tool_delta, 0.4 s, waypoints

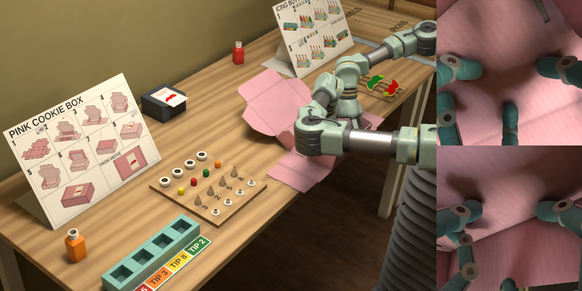R 439 1100 1531, 8 93 -35, 95 -17 -26, 65, tips 0 -37 144, 31 20 145, -40 26 147. L 341 1113 1503, 0 100 0, -69 0 -72, 58, tips 0 38 139, 30 -20 139, -33 -18 139. Base. Camera 1123, 1 59 81, 100 -1 0

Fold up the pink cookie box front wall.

R502497503500500501532t500481503i520509501m490500500 L503501511500501500503t500501501i505502502m500499501 B501500500
